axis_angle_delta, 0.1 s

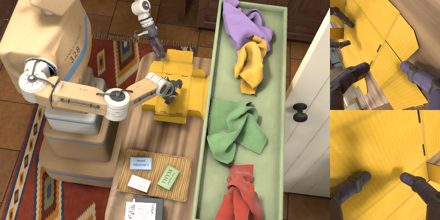R 506 -4 31, 22 44 -87, 39 78 49, 43, tips 0 -29 146, 0 30 147. L 405 174 59, 47 -58 -67, -42 52 -74, 45, tips 0 31 146, 0 -30 147. Base. Camera 581 -975 1646, -6 48 -88, 99 15 1

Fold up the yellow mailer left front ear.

right position: -0.1 -0.1 -1.1; rotation: 0.95 -0.16 0.26 0.5; gripper: 6.2; thumb: 0.0 -1.9 0.2; index: 0.0 0.0 0.0
left position: 0.1 0.1 -2.3; thumb: 0.0 0.0 0.0; index: 0.0 0.0 0.0
base: 0.0 0.0 0.0
